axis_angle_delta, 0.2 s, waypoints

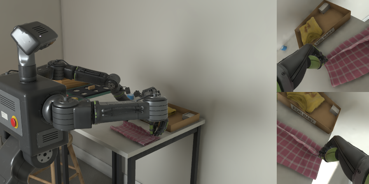R 579 -142 39, -21 8 -97, 98 -2 -21, 0, tips 14 37 125, 19 50 125, 3 48 125, -13 47 122, -28 49 109. L 594 69 41, -20 -4 -98, -98 8 19, 0, tips 14 -45 123, 24 -47 125, 3 -48 125, -12 -47 122, -27 -49 110. Base. Camera -580 -1181 753, 68 67 -31, 71 -71 2

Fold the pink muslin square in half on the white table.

right position: -0.4 0.0 0.5; rotation: 0.20 -0.65 0.74 0.7; thumb: 0.4 2.7 -1.1; index: 0.0 -1.3 -0.5; middle: 0.1 -0.6 -0.3; ring: 0.0 0.1 0.0; little: 0.0 0.0 0.0
left position: -0.9 0.1 0.8; rotation: 0.63 -0.78 0.05 0.2; thumb: 0.3 -1.8 -0.8; index: -0.4 1.1 -0.5; middle: 0.1 0.6 -0.3; ring: 0.0 -0.1 0.0; little: 0.0 0.0 0.0
base: 0.0 0.0 0.0
